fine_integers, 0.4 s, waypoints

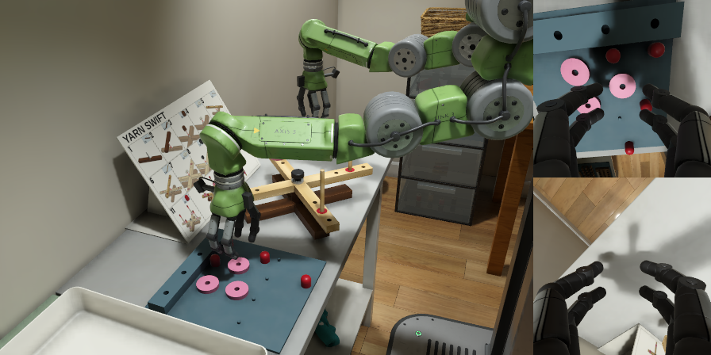R 557 -332 110, 0 0 -100, -72 70 0, 45, tips 19 -30 147, 18 30 147, -18 30 146, -18 -30 146. L 536 318 76, 0 0 -100, -18 -98 0, 48, tips 19 32 147, 18 -32 147, -18 -32 147, -18 32 147. Base. Camera 143 1050 703, 34 -80 -49, -93 -36 -5
55661,-33233,11000,12255,-28911,-22,4458,1872,-3038,14683,1842,3020,14662,-1842,3041,14640,-1842,-3017,14604,53553,31766,7632,31269,-2835,-7,4809,1884,3234,14674,1842,-3175,14667,-1842,-3193,14677,-1842,3191,14658,0,0,0

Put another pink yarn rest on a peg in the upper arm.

55664,-33225,11002,12257,-28915,-41,4476,1877,-3037,14687,1842,3035,14670,-1842,3031,14646,-1842,-3087,14616,53533,31709,1891,31269,-2842,-10,4810,1884,3241,14672,1842,-3168,14660,-1842,-3202,14671,-1842,3292,14652,15,1,0
